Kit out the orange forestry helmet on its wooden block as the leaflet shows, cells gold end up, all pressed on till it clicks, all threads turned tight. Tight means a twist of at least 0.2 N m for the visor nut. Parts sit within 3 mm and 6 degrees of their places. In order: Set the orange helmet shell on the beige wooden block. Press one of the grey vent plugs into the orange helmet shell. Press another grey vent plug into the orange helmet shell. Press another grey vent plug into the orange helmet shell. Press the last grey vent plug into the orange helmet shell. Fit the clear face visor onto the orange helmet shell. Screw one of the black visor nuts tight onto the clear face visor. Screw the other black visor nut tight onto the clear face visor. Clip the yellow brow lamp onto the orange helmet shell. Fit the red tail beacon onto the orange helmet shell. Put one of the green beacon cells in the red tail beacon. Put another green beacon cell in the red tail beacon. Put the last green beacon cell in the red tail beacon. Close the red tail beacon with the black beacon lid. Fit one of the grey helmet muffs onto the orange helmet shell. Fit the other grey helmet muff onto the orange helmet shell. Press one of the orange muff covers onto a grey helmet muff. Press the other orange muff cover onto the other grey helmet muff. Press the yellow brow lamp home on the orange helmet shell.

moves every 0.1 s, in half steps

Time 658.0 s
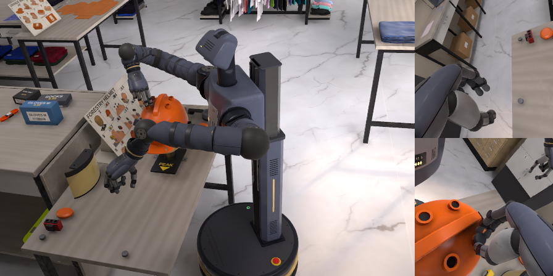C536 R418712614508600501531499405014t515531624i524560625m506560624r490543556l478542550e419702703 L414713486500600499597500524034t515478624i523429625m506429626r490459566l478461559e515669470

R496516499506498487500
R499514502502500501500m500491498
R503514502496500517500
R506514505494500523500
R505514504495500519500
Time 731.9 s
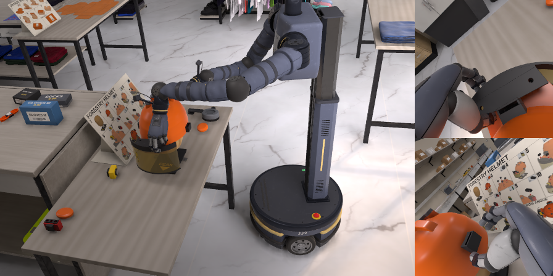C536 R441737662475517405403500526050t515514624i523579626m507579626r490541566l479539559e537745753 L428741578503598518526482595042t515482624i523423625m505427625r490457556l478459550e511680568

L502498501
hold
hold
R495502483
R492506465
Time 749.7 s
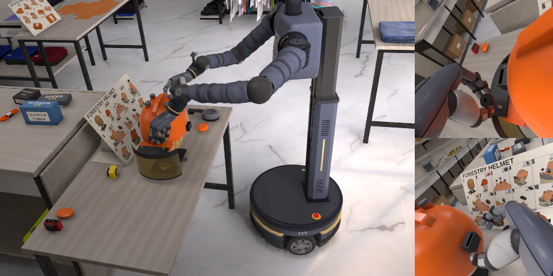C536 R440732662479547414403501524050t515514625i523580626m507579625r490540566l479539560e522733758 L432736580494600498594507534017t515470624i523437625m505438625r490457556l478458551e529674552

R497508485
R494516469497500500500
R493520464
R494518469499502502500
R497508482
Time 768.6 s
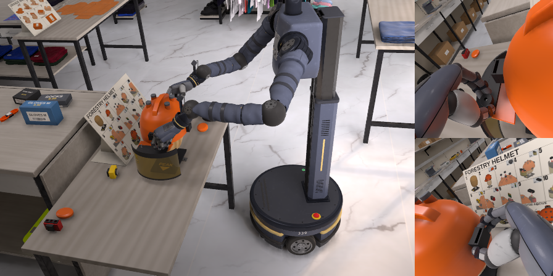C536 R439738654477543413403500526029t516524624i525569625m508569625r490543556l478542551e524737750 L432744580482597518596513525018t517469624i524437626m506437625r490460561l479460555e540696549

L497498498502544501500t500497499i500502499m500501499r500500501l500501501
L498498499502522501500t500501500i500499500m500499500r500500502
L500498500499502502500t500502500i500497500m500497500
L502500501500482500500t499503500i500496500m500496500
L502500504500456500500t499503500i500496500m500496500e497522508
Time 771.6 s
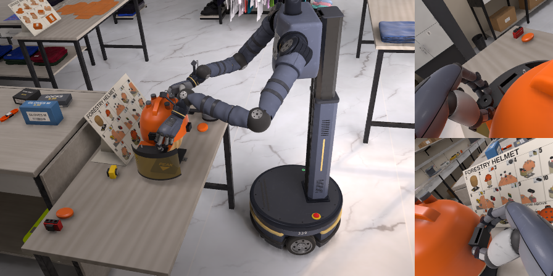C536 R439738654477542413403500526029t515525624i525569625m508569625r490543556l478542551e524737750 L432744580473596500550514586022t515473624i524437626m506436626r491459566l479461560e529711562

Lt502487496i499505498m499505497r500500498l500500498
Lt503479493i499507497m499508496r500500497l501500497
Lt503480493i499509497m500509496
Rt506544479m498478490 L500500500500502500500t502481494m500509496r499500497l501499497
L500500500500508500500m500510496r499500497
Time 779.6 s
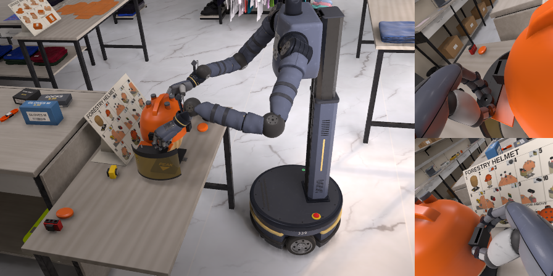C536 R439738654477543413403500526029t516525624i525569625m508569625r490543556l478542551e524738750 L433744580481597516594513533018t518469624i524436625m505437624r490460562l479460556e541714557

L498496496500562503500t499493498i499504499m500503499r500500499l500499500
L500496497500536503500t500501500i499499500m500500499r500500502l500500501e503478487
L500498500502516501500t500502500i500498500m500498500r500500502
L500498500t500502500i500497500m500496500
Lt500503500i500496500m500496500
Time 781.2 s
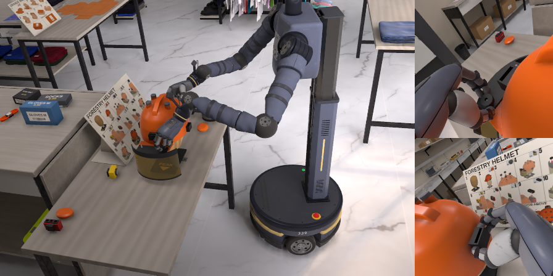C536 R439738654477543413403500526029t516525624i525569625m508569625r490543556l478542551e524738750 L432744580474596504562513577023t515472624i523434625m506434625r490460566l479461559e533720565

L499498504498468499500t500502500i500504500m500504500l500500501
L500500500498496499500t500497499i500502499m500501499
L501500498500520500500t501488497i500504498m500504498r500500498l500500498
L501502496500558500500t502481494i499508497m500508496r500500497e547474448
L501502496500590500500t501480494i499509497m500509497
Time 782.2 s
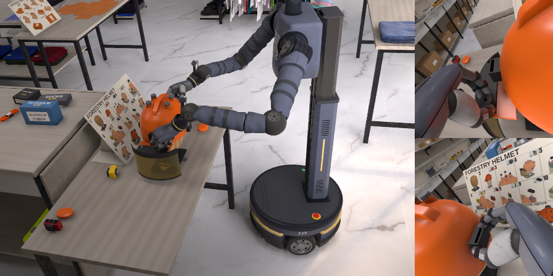C536 R439738654477543413403500526029t516525624i525569625m508569625r490543556l478542551e524737750 L432745580484597520598513515019t517470624i524436625m507436625r490460562l479460556e542709554

L501498498502498501500t499502500i500497500m500497500
L502500501500474500500t499502500m500497500e502516507
L502502504498444499500e495538522
L502502507500424500500t500498500i500502500m500501500
L499500507500408500500t499499500i500501500m500501500r500500501l500500501
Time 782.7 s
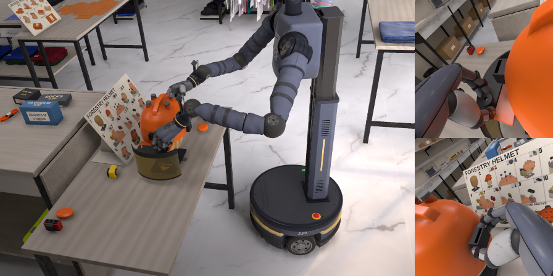C536 R439738654477543413403500526029t516525624i525569625m508569625r490543556l478542551e524738750 L433745580478597515588513545025t517473624i524433625m507433625r490460563l479460557e541715557

L498498506498398499500t498498500i500502500m500502500r500500503l500501503
L499496507497420500500t499501500i499500500m500504500
L501498506497456500500i500499500
L500500500498488499500t500498500i500501500m499500500
L500500500500510500500t501491498i500505499m499502499r500500498l500499498
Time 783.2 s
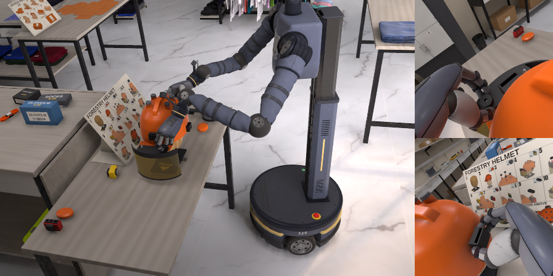C536 R439738654477542413403500526029t516525624i525569625m508569625r490543556l478542551e524738750 L432744580474596500550513585024t515473624i524434625m507436625r490460566l479461560e530722570

L500500497500548500500t501489498m500503499r500500497l501500497
L499502494500586500500m500504499l501500497
L501500493500596500500t500489497i499505499m500505498r500500497l501499497
L502500494502590501500t499487496i499506498r500500497l501500497
L498498496502578501500t499492498i499504499m500503499r500500499l500500499
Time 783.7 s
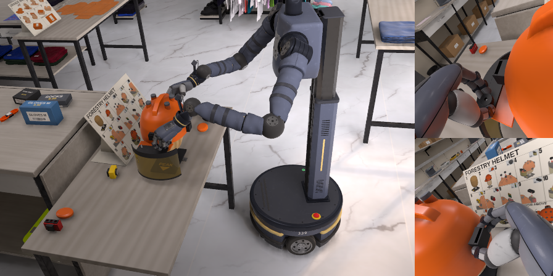C536 R439738654476543413403500526029t516525624i525569625m508569625r490543556l478542551e524738750 L433745580480597517593513534019t517469624i524436625m506436625r491460562l479460555e541715557

L498498496502552501500t500499500i500501500m500501500r500500501l500501501
L498498499500526503500t500502500i500499500m500499500r500500502e502484491
L500498500502502501500t500503500i500498500m500497500
L502500501500480500500t499504500i500496500m500496500l500500501
L502502504500452500500m500496500
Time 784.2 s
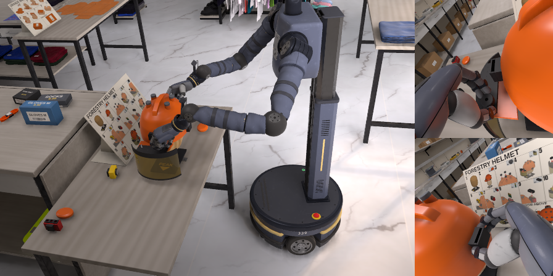C536 R439738654477543413403500526029t516525624i525569625m508569625r490543556l478542551e524737750 L432744579483596520598513517025t517473624i524433625m506433625r491460563l479461557e542711554

L502502504500430500500r500500501l500500501
L501498506500414500500t499499500i500501500m500501500r500500502l500500502
L499498507498400499500
L499498507498412499500t499495500i500505500m500504500r499500502l500500502
L498498506497446500500i500505500m500504500
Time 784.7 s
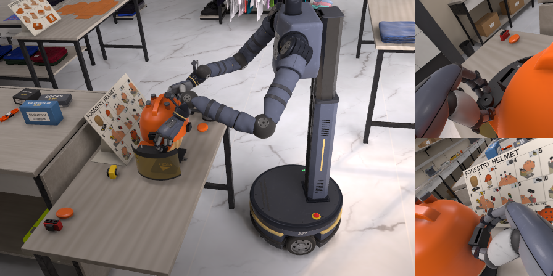C536 R439738654476543413403500526029t516525624i525569625m508569625r490543556l478542551e524738750 L432744580474596505563513576026t516473624i524432625m506433625r491460565l479461559e532721567

Lt499496500i500505500m500504500
L501498498500502500500i500501500m500501500
L502500497501534498500t501489497i499504498m500504498r500499498l500499498
L501502496500576500500t502481494i498508497m500507497r500500497l501500497e555466434
L501502493500596500500t502479493i498510497m500508497l501499497
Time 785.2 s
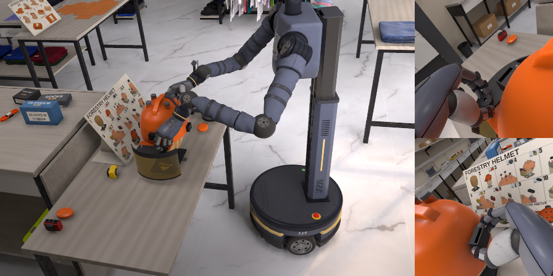C536 R439738654477542412403500526029t516524624i525569625m508569625r490543556l478542551e524738750 L432745580475597508572513568019t516470624i524436625m506436625r490460564l479461558e536719563

L501500493500594500500t500479493i499510497m500509497r500500497l501499497
L499498494502584501500t499484495i499509498m500507498l500500498
L498496496502560501500t499494498i499503499m500503499r500499500l500501500
L498498496500532503500t500501500i499499500m500499500r500500502l500500502
L500498497500508503500t500502500i500498500m500498500l500500502
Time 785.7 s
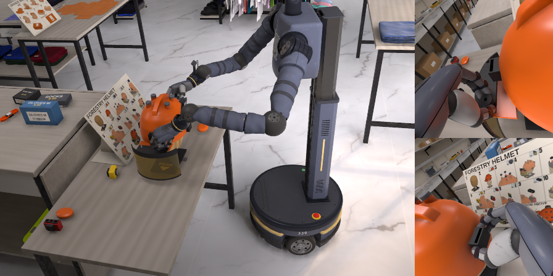C536 R439738654477543413403500526029t516525624i525569625m508569625r490543556l478542551e524738750 L432745580485597521598513511020t518471624i524435625m506436625r490459563l479461556e542710554

L500498500502488501500t500503500i500497500m500496500
L500500503501460498500t499503500i500497500m500496500
L503502505500434497500m500498500
L502500507498418499500t499499500i500501500m500502500
L499498507499404502500t499499500i500501500m500502500r500500501l501500501
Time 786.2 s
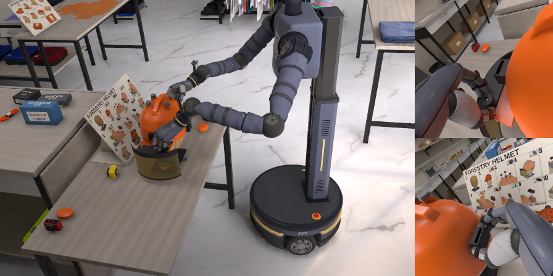C536 R439738654477543413403500526029t516525624i525569625m508569625r490543556l478542551e524738750 L433745580479597515589512545028t517474624i524432625m506432625r490460564l478461557e539715558

L499498507499406502500t498495500i500505500m500504501r500500502l501500502
L499498507497436500500i500505500m500504501r500500502
L499498504498470499500t499495500i500505500m500504500
L500500500498496499500t500495498i499502499m500502498
L501502498500524500500t502487496i499505498m500505497r500500498l500500498
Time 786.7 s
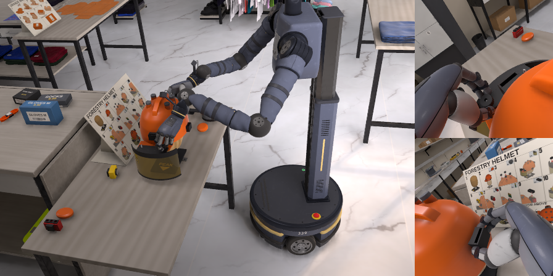C536 R439738654477543413403500526029t516525624i525569625m508569625r490543556l478542551e524738750 L432744580474596501552514585020t515471625i524436626m506436626r490460566l479461559e530722569

L501502496500564500500t503480493i498509497m500509496r500500497e549472442
L499500494500592500500t502480494i499510497l501500497
L501500493500594500500t501480494i499511497m500509497r500500497
L499498494502586501500r500500497l501499498
L498498496502568501500t500490497i499505498m500505498r500500499l500500499
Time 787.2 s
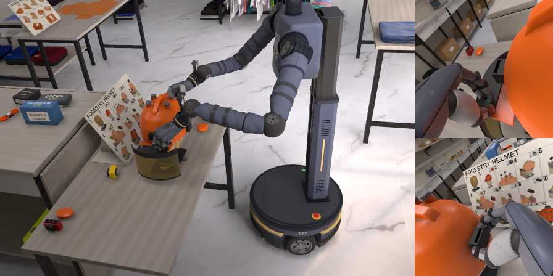C536 R439738654476543413403500526029t516525624i525569625m508569625r490543556l478542551e524738750 L432745580482597517595513529018t516469624i524436625m506436625r490460562l479460556e541712555

L498498496502542501500t500501500i499500500m500501500r500500502l500500501
Lt500502500i499498500m500499500r500500502
L500498500502496501500t500502500i500497500m500497500
L500500503500472500500t499503500i500496500m500496500
L502500504500444500500
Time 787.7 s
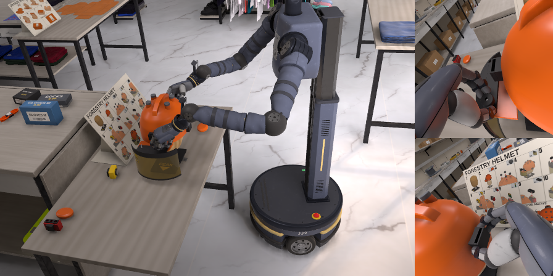C536 R439738654477543413403500526029t516525624i525569625m508569625r490543556l478542551e524738750 L432745579483597520597513520025t517472624i524433625m506434625r490460563l479460557e542711554

L502500507500426500500t499500500i500501500m500501500l500500501
L501500506497410500500i500502500m500501500r500500502l500500502
L498498506497400500500t499497500i500503500m500502500r500500503l500500503
L499498507499422502500t499500500i500505500m500504500
L501498506498456499500i500505500e464510535
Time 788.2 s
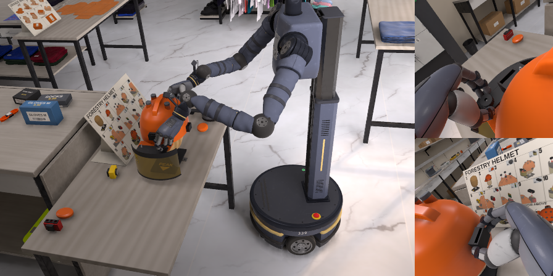C536 R439738654477542413403500526029t516525624i525569625m508569625r490543556l478542551e524738750 L432744580473596502556514582023t515472624i524435626m506435625r490460566l479461559e532721567

L502500501498482499500i500505500m500504500
Lt500492498i499502499m500502499r500500499l500500499
Lt501484496i499505498m500505498r500500497l500500497
Lt502478493i498509496m500509495
Lt502480494r500500497l501500497
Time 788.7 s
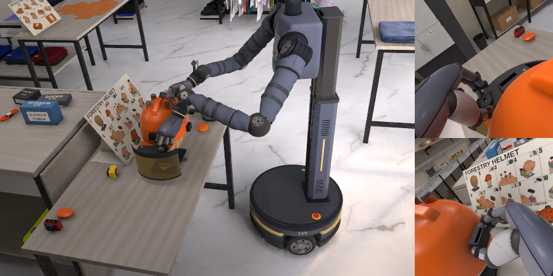C536 R439738654477543413403500526029t516525624i525569625m508569625r490543556l478542551e524738750 L432744580473596500550514586019t515470624i524437625m506436625r490460564l478460557e529721569

Li498511497m499511496r500500497l501499498
L501498498500506500500l501499498
L501498498500516500500r500500497l500500498
L501500496500548500500i499510497m500510496l500500498
L501500493501584498500t500480494r500499497l500500498
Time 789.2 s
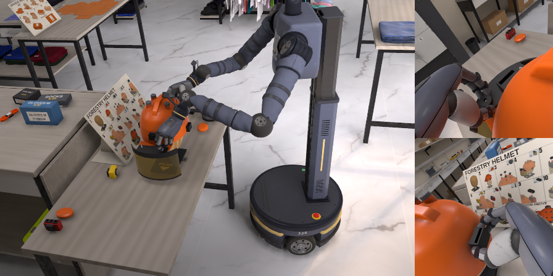C536 R439738654477542412403500526029t516525624i525569625m508569625r490543556l478542551e524738750 L432745580474597504564514576018t516470624i524438625m506437625r490460560l479460554e533719565

L502500494501594498500
L501500493502590501500i498509497r500499498l500499498
L499498494500578503500t499487496i498506498m500506497
L499496494500552503500t500497499i500502499m500502499r500500501l500500501e511470480
L500498497502524501500t500501500i500499500m500499500
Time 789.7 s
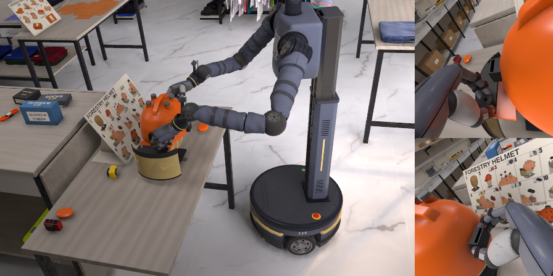C536 R439738654477543413403500526029t516525624i525569625m508569625r490543556l478542551e524738750 L432744580484597520598513514019t517471624i524437625m506437625r491459557l478459552e542709554

L501498498502500501500t500502500i500498500m500498500
L502500501500480500500t499503500i500497500m500496500
L503500502500452500500t499504500i500495500m500495500r500501501
L502500504500430500500i500495500r500500502l500500502
L501500506500414500500t499499500i500499500m500501500r500500503
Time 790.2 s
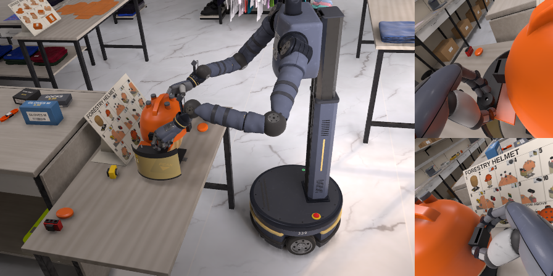C536 R439738654477543413403500526029t516525624i525569625m508569625r490543556l478542551e524738750 L433744579479597515590513542030t516475624i524431626m506431625r491460559l478459554e541712556

L499500507498400499500t499498500i499501500m500502500r499500504
L498498509497412500500t499494500i499506500m500504500r499500506l501502505
L499496507497446500500i499506500m500504500
Lt499495500i500506500m500504500
L501500498498504499500t500499500i500501500m501500500l500500501
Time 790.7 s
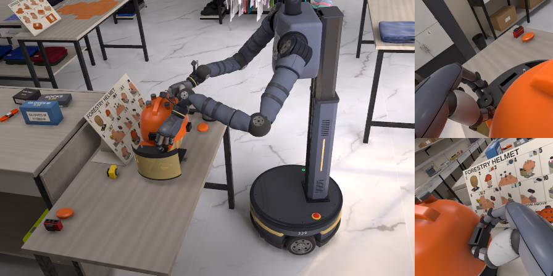C536 R439738654477542413403500526029t516525624i525569625m508569625r490543556l478542551e524738750 L432744580474596500550514585021t515471625i524436626m506435625r490459566l479461560e530720568

L500500497500536500500t501491497i499504498m500503498r500500498l500499499
L499502494500574500500t502483494i499508497m500506497r500500497l500500497e556466437
L501502496500594500500t501478492i499511496m499509496l501500497
L502498494502592501500t501480493r500500497l501500497
L499498494502584501500t500483495i498509498m500507498
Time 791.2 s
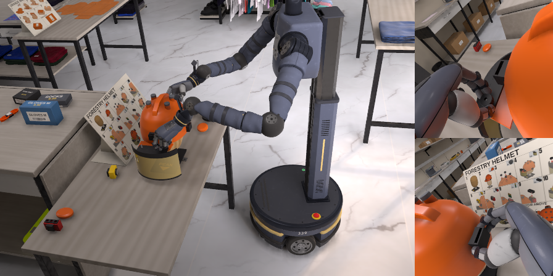C536 R439738654477543413403500526029t516525624i525569625m508569625r490543556l478542551e524738750 L433745580480597515591513540018t516469624i524436625m506436624r490460563l479461557e541712556

L498498496502560501500t500494498i499504499m500503499r500500499l500499500
L497496498502534501500t500501500i500499500m500499500r500500502l500500502
L498498499502510501500t500502500i500498500m500498500r500500502
L500498500502490501500t500503500i500497500m500496500
L502500504500462500500t500503500i500497500e500526513
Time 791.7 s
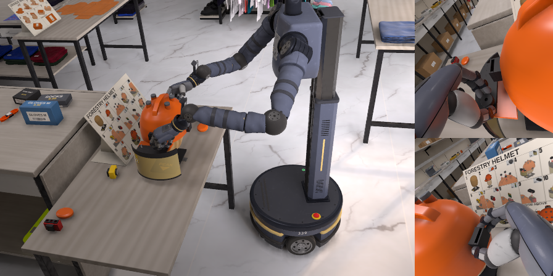C536 R439738654477543413403500526029t516525624i525569625m508569625r490543556l478542551e524738750 L432744579484596521598513515023t517472624i524434625m506434624r490460564l479461558e542709553

L503502505498434499500
L501500506498416499500t500499500i499500500m500502500
L499498504499402502500t499499500i500501500m500501500r500500501l500500501
L499498507499404502500t498496500i500505500m500503501r500500502l500500502
L499498507497436500500i500505500m500503501
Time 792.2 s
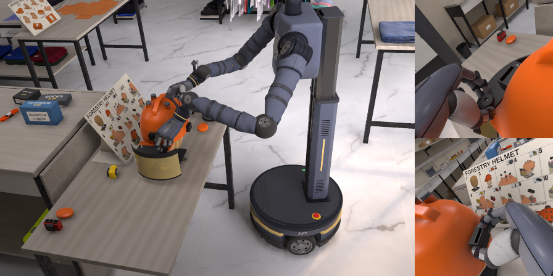C536 R439738654477543413403500526029t516525624i525569625m508569625r490543556l478542551e524738750 L433745580474596506567513573025t516473624i524433625m506433624r490460565l479461558e533720566

L500498503498470499500i500506500m500504501
L501498498498496499500t501500500i499502500m500501500
L501500498500524500500t502491498i499505498m500503498r500500499l500500499
L501502496500564500500t502482495i498508497m500507496r500500497l501500497
L501502496501592498500t502478493i498510496m500508496
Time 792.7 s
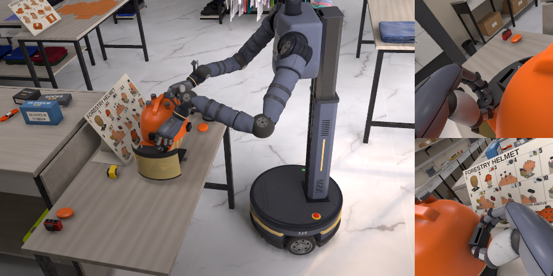C536 R439738654477542412403500526029t516525624i525569625m508569625r490543556l478542551e524738750 L432745580475597506568514572019t516471624i524437625m506437624r490460565l479461558e535720564

L501500496500596500500r500500497l501499497
L499498494502588501500t500481494i499511497l500500498
L498496496503568502500t500491498i500506499m500504499l500500499
L497496498502540504500t500501500i500501500m500501500r500500501l500501501
Lt500502500i499498500m500499500
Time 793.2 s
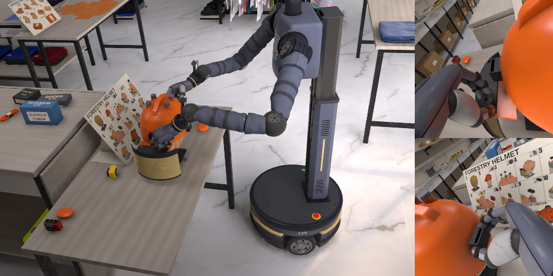C536 R439738654477543413403500526029t516525624i525569625m508569625r490543556l478542551e524738750 L432744580484597520598513515019t517470624i524436626m506437624r490460562l479461556e542711554

L502498501500494500500t500503500i499497500m500497500
L503500502500468500500t499503500i500496500m500496500
L502502504500442500500
L501502506500424500500t500499500i500501500m500501500
L501498506498408499500t499499500i500501500m500501500r500500502l500500501e454540551
